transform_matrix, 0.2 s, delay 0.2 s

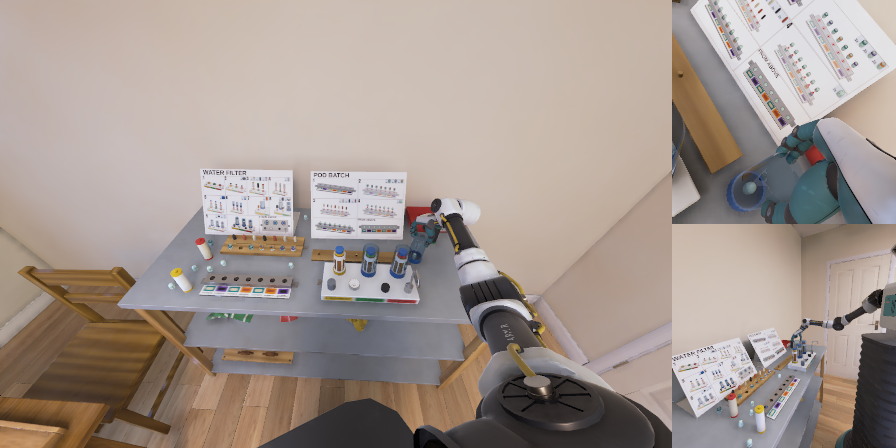R 530 -576 118, 0 0 -100, 100 6 0, 51, tips 15 13 124, 24 78 125, 6 79 126, -10 43 55, -22 41 51. Base. Head -22 40. Camera 70 -38 723, 71 -29 -64, -38 -93 0
matrix: -0.055 0.998 0.001 0.530 0.998 0.055 -0.004 -0.576 -0.004 0.001 -1.000 0.118; gripper: 0.051; thumb: 0.015 0.013 0.124; index: 0.024 0.078 0.125; middle: 0.006 0.079 0.126; ring: -0.010 0.043 0.055; little: -0.022 0.041 0.051
base: 0.000 0.000 0.000
head: -0.386 0.698

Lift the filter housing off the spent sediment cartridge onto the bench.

matrix: -0.056 0.998 -0.001 0.530 0.998 0.056 -0.001 -0.575 -0.001 -0.001 -1.000 0.149; gripper: 0.068; thumb: 0.015 0.005 0.124; index: 0.024 0.088 0.125; middle: 0.006 0.089 0.126; ring: -0.010 0.042 0.059; little: -0.022 0.040 0.054
head: -0.387 0.698
